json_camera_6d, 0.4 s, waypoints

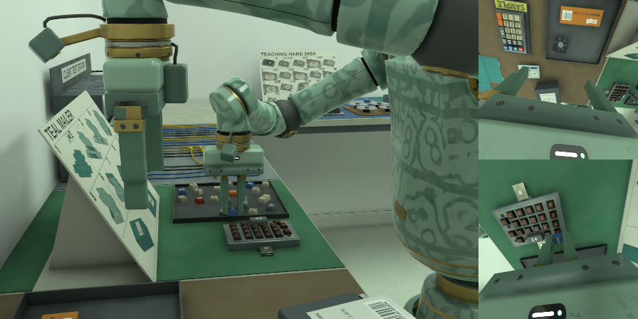R -13 94 957, -1 96 27, -99 3 -14, 18. L -96 17 502, 0 96 27, -3 -27 96, 110. Base. Camera 408, 0 -96 -27
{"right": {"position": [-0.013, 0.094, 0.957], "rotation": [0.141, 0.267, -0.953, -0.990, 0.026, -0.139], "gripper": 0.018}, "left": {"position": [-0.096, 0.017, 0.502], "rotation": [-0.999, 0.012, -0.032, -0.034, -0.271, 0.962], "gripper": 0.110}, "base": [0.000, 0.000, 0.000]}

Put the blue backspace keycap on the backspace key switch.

{"right": {"position": [-0.013, 0.104, 0.958], "rotation": [0.141, 0.267, -0.953, -0.990, 0.026, -0.139], "gripper": 0.013}, "left": {"position": [-0.096, 0.017, 0.502], "rotation": [-0.999, 0.012, -0.032, -0.034, -0.271, 0.962], "gripper": 0.110}, "base": [0.000, 0.000, 0.000]}
